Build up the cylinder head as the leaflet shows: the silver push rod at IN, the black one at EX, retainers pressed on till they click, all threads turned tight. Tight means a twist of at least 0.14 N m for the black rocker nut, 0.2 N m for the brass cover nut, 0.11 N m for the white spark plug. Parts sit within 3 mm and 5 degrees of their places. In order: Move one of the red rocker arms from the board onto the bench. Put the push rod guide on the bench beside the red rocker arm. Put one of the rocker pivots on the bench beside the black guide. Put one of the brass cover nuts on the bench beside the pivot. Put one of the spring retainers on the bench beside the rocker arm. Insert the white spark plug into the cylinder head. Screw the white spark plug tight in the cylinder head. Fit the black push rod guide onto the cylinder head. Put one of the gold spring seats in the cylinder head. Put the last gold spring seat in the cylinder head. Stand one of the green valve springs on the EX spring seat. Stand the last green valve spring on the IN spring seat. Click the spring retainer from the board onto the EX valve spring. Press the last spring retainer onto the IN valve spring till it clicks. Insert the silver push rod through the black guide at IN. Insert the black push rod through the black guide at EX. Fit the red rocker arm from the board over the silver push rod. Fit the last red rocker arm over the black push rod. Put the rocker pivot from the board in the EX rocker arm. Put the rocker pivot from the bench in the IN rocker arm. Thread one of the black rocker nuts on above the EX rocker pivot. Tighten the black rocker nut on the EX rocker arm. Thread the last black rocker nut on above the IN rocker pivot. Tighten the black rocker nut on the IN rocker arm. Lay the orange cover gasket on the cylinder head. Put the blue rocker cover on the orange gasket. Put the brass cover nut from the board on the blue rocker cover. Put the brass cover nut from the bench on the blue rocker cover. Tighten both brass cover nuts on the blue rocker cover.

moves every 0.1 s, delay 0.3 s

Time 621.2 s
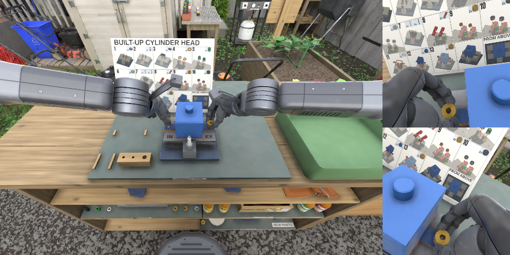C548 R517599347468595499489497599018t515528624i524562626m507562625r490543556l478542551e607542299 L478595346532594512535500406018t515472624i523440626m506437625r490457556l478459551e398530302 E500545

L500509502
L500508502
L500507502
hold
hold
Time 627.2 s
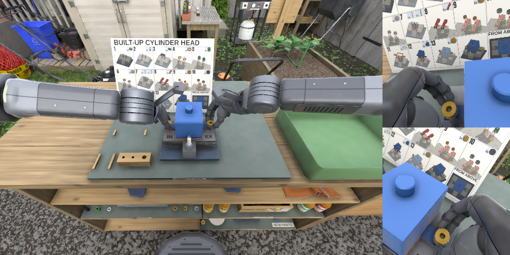C548 R517600346468594489470501595025t516526624i524566625m506567625r491540558l479540553e607539298 L478599346530594519552500415026t515474625i524433626m506433625r490459560l478461555e402541308 E500545

Rr500500504
R500501502500500500500t500499500i500495500m500495500 L499502502499500500500t500499500i500507500m500505500
R499501502500503499500t500504499i500498499m500498499 L499502501499503500500t501494499i499504499m500502499
R500502502500510499500t501511497i499495498m500496497r500500498l500500498 L500502502500511500500t501487496i499506497m500504497r500499498l500500498
R501502501500521499500t502518495i499493497m499493496r500500497l501500497e512487487 L500502502500522500500t501481494i498507497m500505497r500500497
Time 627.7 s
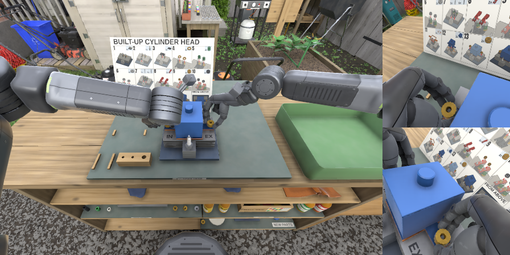C548 R516599346473594479439500579022t515528624i524564626m506564626r490540566l479539559e607543299 L478599346521594527579500438020t515472625i524437626m506435626r490460566l479461559e411541312 E500545

R501501500500528500500 L499502502500528500500t501484495r500500497l501500497
R500501500500532500500i499492498m499492497r500500497l501501497 L498502503500532500500t501484495i499509497m500506498r500500497e465495478
R499501500500535500500i498491498r500500497 L498502504499535499500t501483495i499510497m500507498r500500497l501500498
R499501501500536500500t502514496r500500497l500500498 L499501504499536499500r500500497l500500498e465497473
R499501501500536500500i498490497m500491497r500500497l500500498 L499501504500536500500r500500497l500500498e469497474
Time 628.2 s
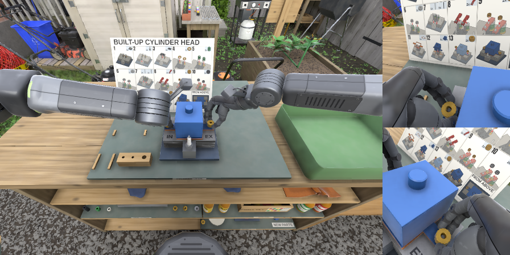C548 R517600346469594487462500592019t515530624i524564625m506564625r490540563l479539557e608540298 L478600346527594521559500419018t516470624i524438626m506436625r490460563l479461557e403541308 E500545

R499501501500537500500 L500502504500537500500l500500498
R499501500500538500500m500493498r500501497l500501498 L500502504499538500500m499508497r500499497l500499498
R498501500500537500500 L500502504499537499500
R498501501500533500500 L500502505500533499500
R499501500500531500500t503515495i498492497r499501499l500501499e466488514 L500502505500531500500r499499499l500499498e493494493
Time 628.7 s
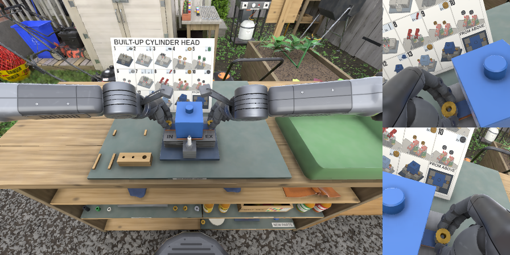C548 R517600346468594511532500595018t515530624i524563625m506563625r490540559l479540553e597539306 L478600346533594497491500400018t515470624i525438626m507436625r490460559l479460554e388542297 E500545

R499501501500526500500t502509497i499495498m500496498 L500501504500526500500t500490497i499506498m500504498r500499499l500500499
Rt500502500i500499500m500499500r500500501l500500501 L500501504t500498500i500501500m500501500r500500501l500500501
R500501502499498500500t499500500i500501500m500501500r501499501l500499501 L499502503500499500500t500501500i500499500m500499500r500501501
R500501502499484500500t500499500i500502500m500502500 L499502501500484500500t500501500i500498500m500498500
R501501502499474500500t501499500i500503500m500503500 L499502500500474500500t500501500i500498500m500497500e489487487
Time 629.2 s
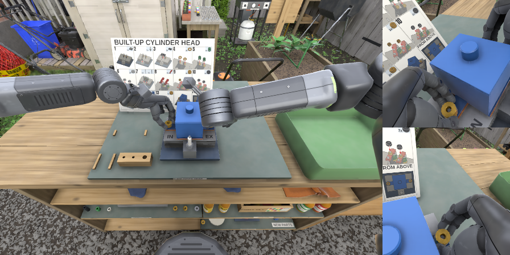C548 R517600346478594526576499565019t514529624i524563625m506563625r490541557l478542551e583539313 L478600346528594480442500419018t515471624i525438626m506436625r490458557l478459551e388544297 E500545

R501502503499468500500 L499501500500469500500t500502500i500497500m500497500
R500502503500466500500e537495478 L499500501500467500500m500498500
R499501504500466500500 L499500502500466500500
R498501504499465501500 L499500501500464500500i500498500m500501500r500500501l500501501
R498502504499463501500e530493475 L499501501500462500500i499498499m500501500r500501503l501501504
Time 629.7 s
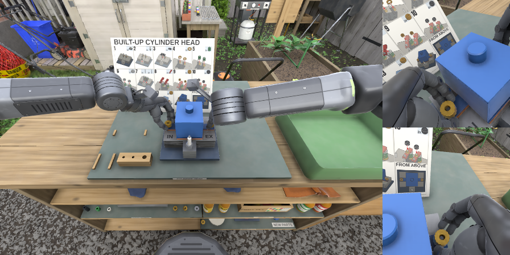C548 R517600346472594517552500585025t515526624i524566625m506566625r491540558l478541552e593539308 L478600346532594489470499405024t515473625i525435626m506433625r490459558l478459553e387541296 E500545

R498502504499461500500e523488478 L500501501500461500500i499499499r500500506e525490519
R498501504499462500500i500501500m500501500r500499502l501499502e517489482 L500502500500462500500l501501504
R499501505499466500500r499501505l501498503 L501502500500466500500r500499503
R499501505500469500500m501501500r499501505l500499505 L501503500499469500500r500500502l500500502e533492517
R498501505500470500500r500500503l500500504 L501502500499470500500r500500502
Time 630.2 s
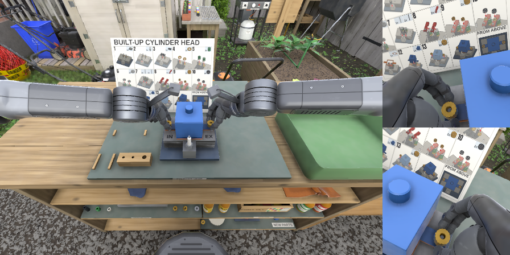C548 R517600346467594493481501598025t515526624i524566625m506566625r491540558l478540553e607538299 L478600346531594514541500409026t515474625i524432625m506433625r490460562l479460557e399540305 E500545

R498501504500478500500r500499503e509511494 L501502500499479501500m501500500l500500501
Rr500500502l500500502 L500502501499490501500
R500501503500498500500r500500502
hold
Rr500500501
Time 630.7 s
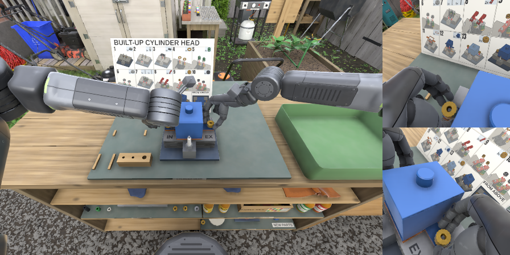C548 R516600347473594479439501580026t515526624i524567625m506567625r490540564l479539558e606542300 L478600346521594527578500437026t515474625i524432625m506433625r490460566l479461559e412540312 E500545

R500501503
hold
hold
R500502503 L501503502
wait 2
R500501503
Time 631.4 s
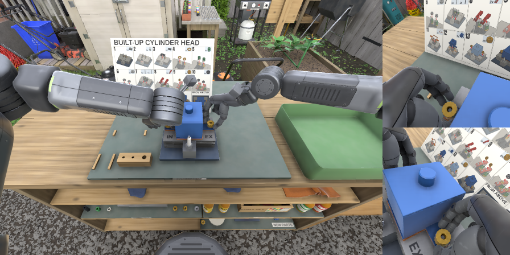C548 R516600347474594478438501578026t515526624i524567625m507567625r490540566l478539559e607543300 L478600346520594527579500439026t515474625i524432625m507433625r490460566l479461559e412540312 E500545

hold
R500501503t500504500i500496500m500496500 Lt500495499i500503500m500503500
R500501503500501500500t500505500i500495500m500495500 L499502502500501499500t500494499i500504500m500504500
R500501503500502500500t500505500i499495500m500495500 L499502502500502499500t500495500m500505500
R500501503500502500500t500502499i499499499m500499499 L499502501499503500500t500501500i500504500m500499500
R500501503500506499500t501508498i499496499m500496498r500500499l501500499 L500502501499506500500i500504500
R500502502500516499500t502514496i499493498m499493497r500500497l501500497 L499502502500516500500t499497499i500499500m499502499
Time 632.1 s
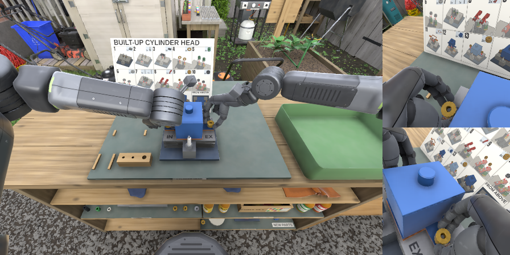C548 R517600347473594479439500579021t515529625i524564626m507565626r490540566l478539559e607543299 L478600346521594527578500438021t515472625i524436625m507435625r490460566l479461559e412540312 E500545

R500501500500524500500t502516495i499492498m499492497e511489488 L499502503500525499500t500490498i499502499m499506499r500500499l500500499e471491485
R500501500500530500500t501511497i499495498m500496498r500500497l501500497e511500490 L498501503500530499500t500486497i499505498m500508498r500500497l501500497e481492488
R500501500499535500500t501511497i499494498m500495498r500500497l501501498 L498501504500534500500t501484496i499507498m500507498
R500501501500537500500t502512497i499493498m500493498l501501498 L498501504500537499500t500487497m500506498r500500497l501499497
R499501501500538500500t502513496i498491497m500492497r500500497l500500498 L499501504500538499500t500487496r500500497l501500497
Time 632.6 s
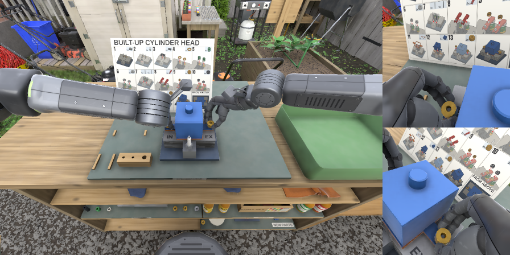C548 R517600346469594489467500594018t515531624i524564625m506564625r490540563l479539556e608541298 L478600346528594519554500416019t516471624i524436625m506437625r490460565l479461558e402540307 E500545

R499501501500538500500t502515495l500500498e482492513 L500502504499537500500t499485495m500507497l500500498e472495475
R499501501500537500500r499501497l500500498 L500502504499537500500t499483495i499507498r500500497l500500498e479489478
R499500500500536500500i499492498l500501498 L500502504499537499500l500500498
R499500500500535500500t502513496i499494498m499495498 L500502505500535499500r500499497l500499498
R499501501500532499500t502510497i499495499m499496499r500501499l500501499 L500501505500531500500t499484495m500508497l500499498
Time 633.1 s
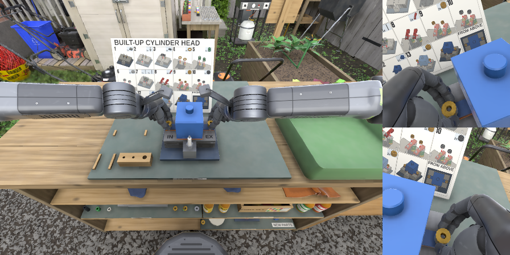C547 R517600346468594511533500594018t515530624i524564625m507563625r490540559l479540553e599541305 L478600346533594496490499400018t517470624i524437625m506437624r490460560l479461554e389540297 E500545

R499501501500529499500t501510498r500501499e469491513 L500501505500529500500t499489497i499504499m500505499
R499501501500519500500t501504499i500498500m500499500 L500501504500519499500t499495499i500502500m500502500r500500501l500501500
R500501502500506500500t500501500i500501500m501501500r500499501l500499500 L500501503500506499500t501500500i500499500m500499500r500501501l500501501
R501501502499490500500t501500500i500502500m501502500r500499501 L499501502500491501500t500501500i500499500
R501501503499478500500t501499500i500502500m501502500 L499502501500479501500t500501500i500498500m500498500e489488487
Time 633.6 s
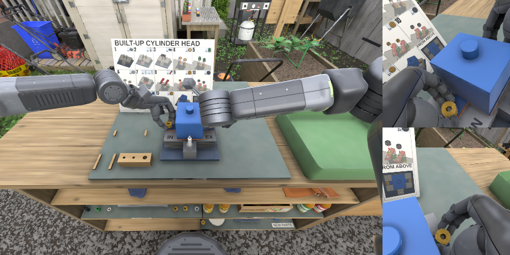C547 R517601346478594526576500565019t514529624i524563625m506563625r490542557l478541551e584541313 L478601347528594480442500418019t516471625i524437625m506437625r491459557l479460552e389543297 E500545

R501502503499471500500m500502500 L500502500500471500500t500502500i500498500m500498500
R500502503499465500500i500501500 L499502500500466500500
R500501503500462500500t499502499 L499499501500463500500
R499502503500461500500e538494473 L499500501500461500500m500500499e506506506
R498503504499460500500t499502499 L500500501500460500500
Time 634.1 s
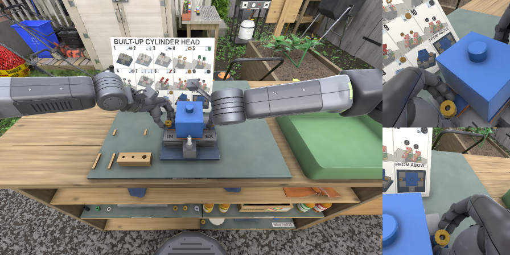C548 R517599346470594516547500589025t515526625i524566625m507566625r490541558l478540552e596541307 L478600346533594491476500403025t517473625i524434625m506433625r491460558l478461553e388540296 E500545

R498502504499460500500 L499501501500460500500t499500500r500500502l501500502
R498502504499460501500e520488480 L500502500500461500500m500500501r500500503l501500503e530491521
R498501504499464501500 L500503500499465500500r500500504l500500503
R498500505500467501500 L500502500499467500500i500499500r500501503l500501503
R498501505500469500500t501498501r500500502l501500502 L501502500499469501500t499498500i499500500r499500505l500500504e536494517
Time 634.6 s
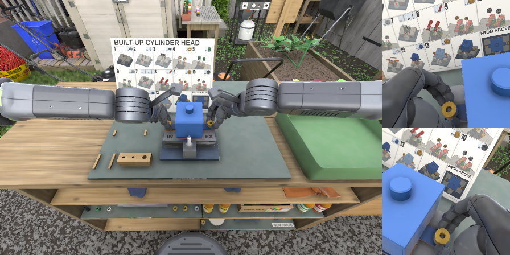C548 R517600346468594492478501598024t514528624i524566625m507566625r490541558l478540552e607541299 L478600346531594516545500411025t516474625i524434625m506433625r491460560l479461554e398542305 E500545

R498501505500477500500t501503501i500495500m500495500r500500509l501499508e509509494 L501502501499477501500t499493500i500505500m500505500
R499500503r500500508 Li500505500
R500501502500499500500t500505500i500495500m500495500 L499503501500500500500t500499500i500505500m500506500
R499501502500503500500t500504499i499498499m500498499 L499502501500503500500m500500499
R500501502500510500500t501510497i498495498m499495498r500500498l500500498 L499502502499510500500t501489497i499503499m500504498r500500499
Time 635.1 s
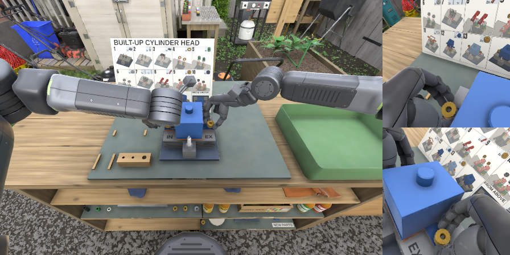C548 R516600347474594479439501579021t515528625i524564626m507564626r490540565l479539558e607544299 L478600346521594527579500438020t515472625i524437625m506436626r490460566l479461559e411542312 E500545

R501502501500521500500t502517494i498492497m499493496r500500497e512485487 L500502502499521500500t501481495i499505498m500506497r500500497l500500497
R501502500500529500500m499492496r500500497l501500497 L499502503500529499500t501483495l501500497
R500501500500533500500i499491497r500500497l501501497 L498502503500533499500t500483495i499507498m500507498r500500497e463494477
R500501500499535500500t501514496r500500497 L498502504500535499500t500482494m499508497r500500497l501499498
R500501501500536500500r500500497l500500498 L499502504500536500500t500480494i498509497m499509497l501499498
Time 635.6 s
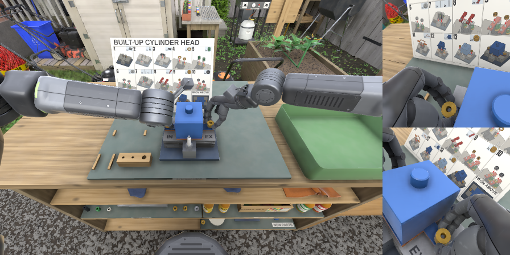C548 R517600346469594487462500592018t515531624i524564625m506564625r490540563l479539557e608541298 L478600346527594520559500419018t516470625i524437625m507436625r490460564l479461557e403542308 E500545

R499500501500537500500i498490497r500500497l500500498 L499502504500537500500r500500497l500500498e469496474
R499500500500537500500 L500502504499537500500m500508497r500499497l500500498e475490477
R499501500500538500500r500501497l500501498 L500503504499537500500l500500498
R499501500500537500500 L500503504499536499500
R499500500500534499500e466490517 L500502505499534499500r500499498l500499498e488497489
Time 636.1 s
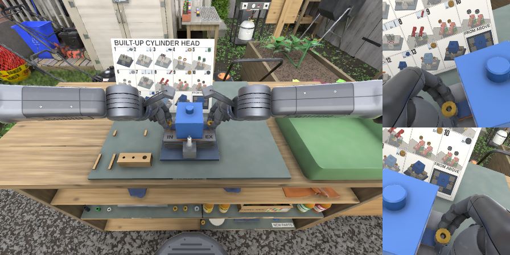C547 R517601346467594506519500598018t515530624i524564625m506563625r490540559l479540554e604541302 L478600346534594502505500400017t516470625i523437625m506437625r490460560l479460554e391543300 E500545

R498500501500531499500t502516495r499501499l500501499 L500502505500531500500e492500493
R499501501500526499500t501510498i499495499m500496499r500501499 L500502504501526500500t500488497i499505499m500505499l500500499e494506495
R499501501499513500500t500502500i500499500m500499500r500500501l500500501 Lt500498500i500501500m500501500r500501501l500501501
R500501502499498500500t500499500i500501500m500501500r500499501l500499501 L499502503500499500500t500501500i500499500m500499500
R501501502499483500500i500502500m500502500 L499502502499484501500t500501500i500499500m500498500
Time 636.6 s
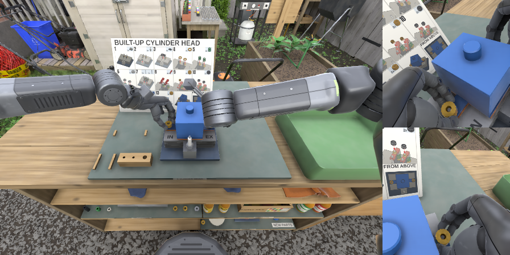C548 R517600346478594526575499567019t515529624i524563625m506562624r490542557l478541551e584540313 L478600346528594481444500417018t515470625i523437625m506437625r490459557l478459552e388544297 E500545

R501501503499473500500t500499500i500503500m500503500 L499502500499473501500t500501500i500498500m500498500e489487488
R501502503499468500500m500502500e537493480 L499501500500468500500t500502500i500497500m500497500e490493490
R500502503500466501500t500500499 L499501501500466500500t500503499i500497499m500497499
R499501503500465501500t500501499e536495476 L499499501500466500500
R499502503499464500500 L500501501500464500500i500499500m500500499r500500502l501500502
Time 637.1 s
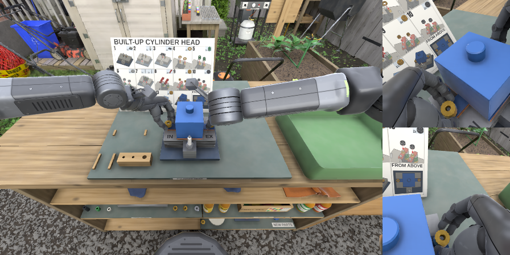C548 R517599346473594519557500583025t515526625i524566625m506565625r490541558l478541552e590540310 L478600346531594487465499406023t515472625i524435626m506434626r490460558l478460553e387541296 E500545

R498502504499461500500e530494475 L500501501500462499500i500500501m500501501r500500504l500500503
R498503504499459500500e524489477 L500502500500460500500t500499500m500501501r500501504
R498501504499461500500m500501500r500500502l501500502 L500501500500462500500i500501500r500500502l500500502
R498501504499466501500r500499504l500500502 L500502500500466500500r500500502
R498500505500469501500 L500503500499469500500r500500502l501500502e534493517
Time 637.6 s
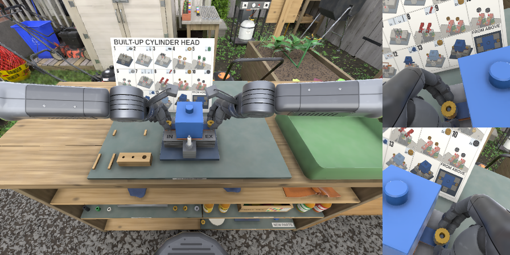C547 R517600347467594495487501599025t515527624i524567625m506565625r490541558l478541552e606539299 L478600346532594512536500407027t515475624i524432626m506432625r490460562l478460555e396541304 E500545

R498500505500471500500i500498500m501500501r500500506l501499506 L501502501499471501500t500499500i500502500m500502500r500500503l501501503
R499501504500481500500t500504501i500495500m501496501 L502502501499481501500t500495500i500505500m500505500
Rt500504500i500495500 L501502501i500505500m500505500
R499501503500500500500t500504500i500499500m500494500 L499502501499501500500t500498500i500505500m500505500l500500501
R499501502500503500500i499497499m500498499 L499502501500504499500i500501499m500502499
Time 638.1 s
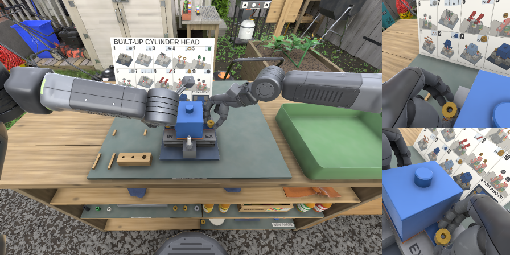C548 R516600346473594479441501581024t515527624i524566626m506566625r490540564l479540557e607541299 L478599346522594527577500436025t515474624i524434625m506434625r490460565l479461558e409541311 E500545

R500501502500512500500t501510497i499494498m500495497r500500498l500500498 L499502502500512499500t500491498i499503499m500504498r500499499l500500499
R501502500500522500500t502516495i499491497m499493496r500500497e511487487 L499502502499522500500t500484496i499506498m500506497r500500497l500500497e477492487
R501501500500529499500l500500497 L499502503499529500500t500481494i499508498m500508497l501500497
R500501500500532500500m499492497r500500497 L499502503500533500500r500500497l501499497
R500501500500535500500t503515495i498490497m500490496r500500497l501501498 L498502503500535499500i499509497m500509496r500500497e462497474
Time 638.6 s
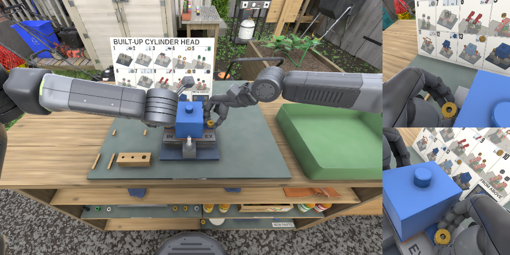C548 R517600346470594483453501588019t514530624i524564625m507564625r490540564l479539558e608540298 L478600346525594523567500426019t516472625i524437625m506437625r490460564l479461558e406541309 E500545

R500501500500536500500l501501498 L499502504500536499500m500509497r500500497l500500498
R499501500500537500500r500500497l500501498 L499502504500537500500i498509497r500500497l500500498
R499500500500538500500l500500498 L500502504499538500500
R499500500500538499500 L500503504499537500500r500499497l500499498
R499501500500536499500r500501498l500501498e466488519 L500503504499536499500e487484484
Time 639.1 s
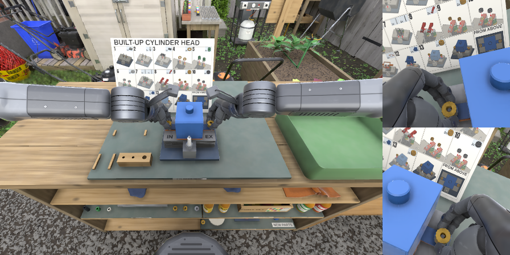C548 R517600346466594504513500599018t515530624i525563625m506564625r490540560l479540555e603540302 L478600346534594504510500401018t516471624i524438625m506437625r491460560l479460554e390542299 E500545

R498501500500533500500 L500502504500533499500e492486488
R498500500500531500500t502517495m499493497r500501498l500501498 L500502504500531500500r499499499l500499499e492500493
R498500501500525500500t501510498i499495499m500496499r500500499l500500499 L500502504500525500500t500490498i499505499m500505499r500499500
Rt500501500i500499500m500499500r500499501l500499501 Lt500499500i500501500m500501500r500500501l500500501
R500501502499497500500t500499500i500501500m500501500 L499502503500497500500t500501500i500499500m500499500r500501501l500501501
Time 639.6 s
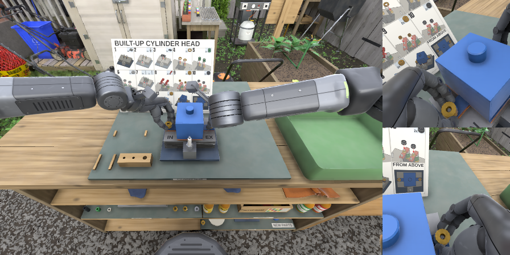C547 R517601346475594524569500573018t515529624i525563625m506562625r490541557l478542552e587540312 L478601347529594483451500413018t515471624i524438625m507437625r490459557l479459552e388542297 E500545

R501501502499483500500t501499500i500502500m500502500r500500501e519490490 L499502501499483500500t500501500i500498500m500498500r500501500
R501501503499473500500t501499500i500503500m500502500 L498502500499474500500t500501500i500498500m500498500e489487487
R500502503499468500500m500502500 L499501500500469500500t500502500i500498500m500498500
R500502503499466500500 L499501501500466500500t500501499m500499499
R499502503500466500500t500500499e535497477 L499500501500466500500i500499500
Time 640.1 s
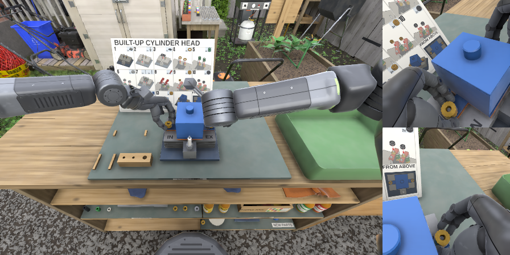C548 R517600346473594521561500579024t515526625i525565626m506564625r491541558l478541553e590538310 L478600346531594485460499409023t515473625i524435626m507434626r490460558l478460553e387541296 E500545

R499502504500465500500 L499501501500464500500
R498502504499462500500t500501500i500501500m500501500r500500502l500500502e530492475 L500500501500462500500
R498502504498460500500i499501500m500502500r500500504l501498503e525489477 L500501501500461500500r500500502l501500502e527489520
R499501504499462501500l501498503e518489481 L500501501500462500500t500500501i500499500r500500504l500500502
R499501504500467501500r499500504l501499503 L500502500500466500500r500501504l501502503
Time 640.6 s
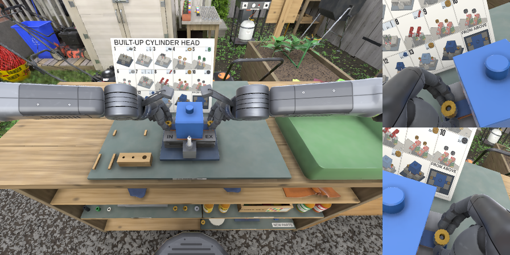C548 R517600346467594503509500600025t515526624i525566626m506566625r491541558l478541553e603540302 L478600346534594505515500401025t515474624i524434626m507433625r490460557l478460553e390541299 E500545

R498502505500470500500 L500503500499469500500r499499504l501502503
R498501506500471500500t500499500r500500502l500500502 L501502500499471500500r499499503l501501503
R498501504500479500500r500500502l500500502e510512493 L501501501499480501500r500499503
R500501503500490500500r500500502e510504492 L501502501499491501500r500500502l500500502
Lr500500502
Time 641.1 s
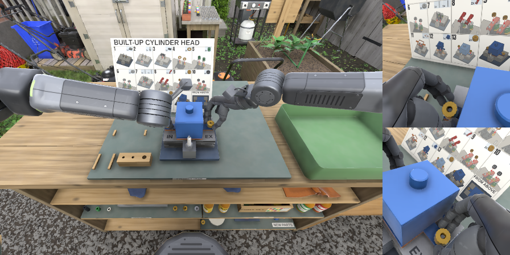C548 R516600347471594483449500586026t515527624i524567626m506567625r490540564l479539558e607538299 L477600346525594524570500429026t515474625i524433626m507433625r490460563l479462556e406540309 E500545

Ll500500501
hold
hold
R500501503500501500500t500504500i500495500m500496500 L500502502500501499500t500495500i500505500m500504500
R500501503500502500500t500505500i500494500m500495500 L500502502500502499500t500494500i500506500m500505500
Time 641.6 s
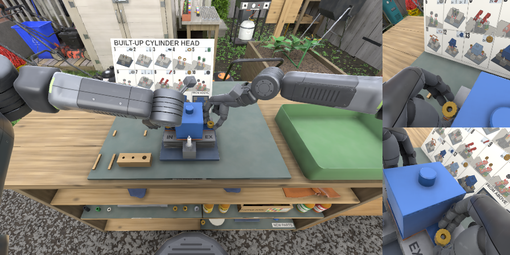C547 R516600347474594479438500578026t515526624i524567626m506567625r490540566l479539559e607543300 L478600346521594527579500439026t515474625i524433626m507433625r490459566l479461559e412541312 E500545

R500501503500502500500i500494500m500495500 L500502502500502500500t500497500i500506500m500505500
R500501503499504499500i499497499m500499499 L500502502499504500500t500497499i499502499m500501500
R501502502499514499500t501509497i499495498m500496498r500500499l500501499 L500502503499514500500t500490497i499504498m499503498r500500499
R501502500500524499500t501516495i498492497m500493497r500500497l501500497e512488487 L499502503500524500500t501484495i498507497m499506497r500500497l501499498e473490486
R500502500500530500500t501517495i499491497l501500497e512498489 L498502503500530499500t501481494i499509497m499508497e482491489
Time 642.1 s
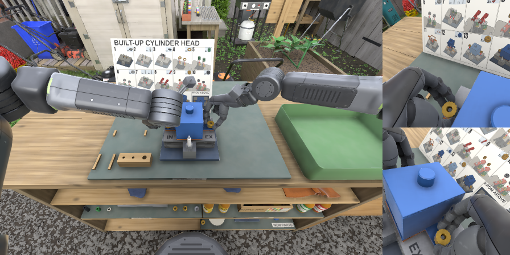C547 R516600347473594480441500581021t515528625i524564626m506564626r490540566l479539559e607543299 L478600346522594526577500436021t515472625i524437626m507436626r490459566l479461559e411541312 E500545

R500502500500533500500t502515496m500492497r500500497l501501497 L498501504500533499500r500500497l501500497
R500501501500536500500t503514496r500500497l501500498 L498501504500537499500r500500497l500500498
R500501501500538500500i498490497l500500498 L498501504500538499500l500500498
R499501501500538500500r500500497l500500498 L499501504500537500500r500500497l500500498
R499501501500537500500e476491516 L500502504499536500500e478490478
